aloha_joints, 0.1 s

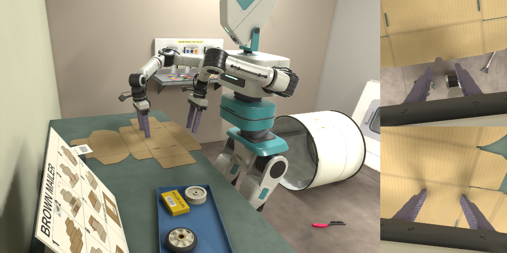R joints 97 24 -110 73 -74 81 -134, 521 -153 16, -12 0 -99, -1 -100 0, 84. L joints 108 -11 -108 108 91 -69 117, 292 -97 22, 20 0 -98, -2 -100 0, 57. Torso joints 348. Base. Camera 883 1075 554, -41 -83 -37, -90 43 4
[1.885, -0.199, -1.883, 1.883, 1.581, -1.212, 2.042, 0.44, 1.689, 0.423, -1.914, 1.276, -1.285, 1.411, -2.342, 0.65, 0.348, 0.000, 0.000, 0.000]

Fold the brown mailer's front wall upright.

[1.884, -0.194, -1.881, 1.878, 1.587, -1.214, 2.030, 0.44, 1.664, 0.413, -1.922, 1.255, -1.285, 1.402, -2.353, 0.65, 0.347, 0.000, 0.000, 0.000]
